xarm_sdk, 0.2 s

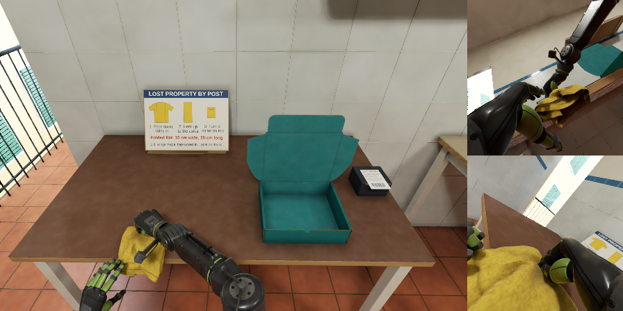R 650 15 819, 32 38 -87, 56 66 49, 0, tips 14 50 121, 22 51 126, 3 48 125, -13 47 122, -28 49 109. L 497 45 778, 89 -36 -27, -25 10 -96, 96, tips 15 12 123, 21 -105 125, 4 -107 126, -13 -106 122, -28 -103 103. Base. Camera 86 -319 1572, 80 1 -60, 1 -100 -1
right.set_servo_cartesian([650.3, 14.8, 818.7, 150.5, -0.2, 139.7])
right.set_gripper_position(0)
right.move_thumb(13.9, 50.0, 121.2)
right.move_index(22.0, 51.3, 125.7)
right.move_middle(3.5, 47.9, 124.7)
right.move_ring(-12.8, 46.7, 121.9)
right.move_little(-27.8, 48.7, 109.4)
left.set_servo_cartesian([496.6, 45.3, 777.6, -105.8, -0.3, -112.2])
left.set_gripper_position(850)
left.move_thumb(14.9, 12.0, 122.8)
left.move_index(21.2, -104.7, 124.6)
left.move_middle(4.2, -106.5, 125.6)
left.move_ring(-12.9, -106.3, 121.6)
left.move_little(-28.0, -102.8, 103.1)
base.move(0.0, 0.0, 0.0)

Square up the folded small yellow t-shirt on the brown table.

right.set_servo_cartesian([650.1, 14.6, 816.5, 150.7, -0.2, 139.7])
right.move_thumb(20.9, 83.7, 97.9)
right.move_index(18.8, 25.7, 111.7)
right.move_middle(5.1, 36.6, 118.1)
right.move_ring(-12.8, 46.6, 121.9)
right.move_little(-27.7, 48.7, 109.4)
left.set_servo_cartesian([509.6, 44.3, 780.6, -105.9, -0.3, -112.2])
left.move_thumb(14.9, 12.1, 122.8)
left.move_index(21.4, -105.5, 124.1)
left.move_middle(4.3, -105.9, 124.7)
left.move_ring(-12.8, -106.4, 121.5)
left.move_little(-28.3, -104.2, 102.0)
base.move(-0.1, 0.0, 0.0)
